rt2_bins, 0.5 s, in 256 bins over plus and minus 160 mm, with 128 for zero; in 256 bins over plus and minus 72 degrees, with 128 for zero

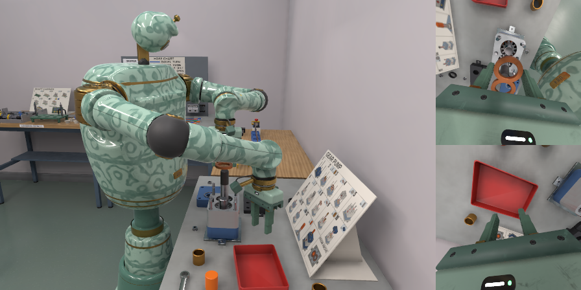R 482 -123 153, 0 0 -100, -84 54 0, 42. L 307 30 268, -1 0 -100, -94 -33 1, 59. Base. Camera 657 -895 621, -36 89 -28, 93 37 0

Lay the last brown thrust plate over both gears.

0 128 128 128 128 128 128 157 128 122 113 128 128 126 141 128 128 128
